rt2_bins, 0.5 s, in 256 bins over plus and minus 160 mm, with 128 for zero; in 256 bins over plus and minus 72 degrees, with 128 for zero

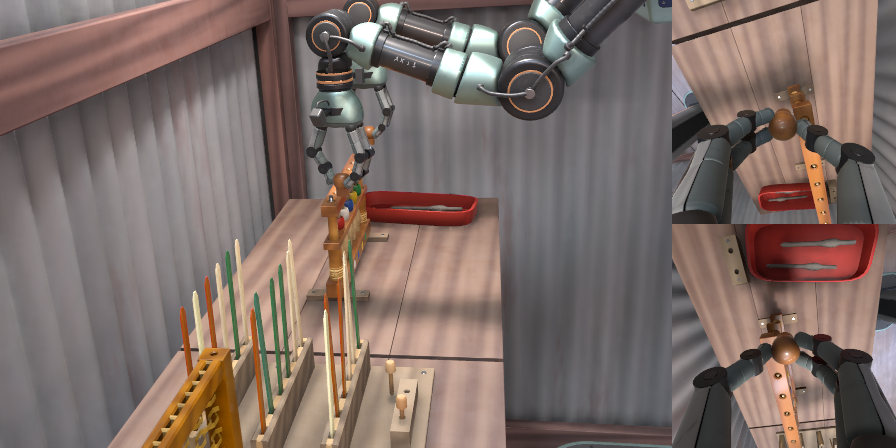R 596 -167 237, 0 0 -100, -99 12 0, 21, tips 0 -20 145, 12 19 147, -12 19 146. L 591 163 238, 0 0 -100, 96 -29 0, 21, tips 0 20 145, 12 -18 147, -12 -19 146. Base. Camera 346 1371 613, 20 -92 -35, -98 -19 -7

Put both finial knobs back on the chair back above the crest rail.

0 144 145 125 128 128 133 241 128 128 128 128 128 128 128 128 128 146 110 125 128 128 130 242 128 128 128 128 128 128 128 128 128 128 128 128
